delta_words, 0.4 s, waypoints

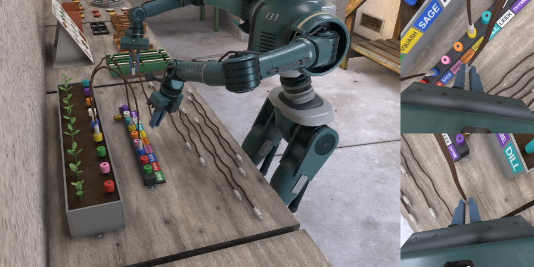R -267 620 1572, -8 93 -35, -100 -9 -2, 11. L -147 659 1188, -41 91 8, 61 21 77, 11. Base. Camera 744, 0 51 86, 100 0 0

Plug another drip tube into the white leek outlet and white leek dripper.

R right 4 up 65 near 127 tipnear 17 cw 4 tipright 2 close 11 L left 44 up 14 away 59 tipaway 14 ccw 11 tipleft 11 close 11 B500500500
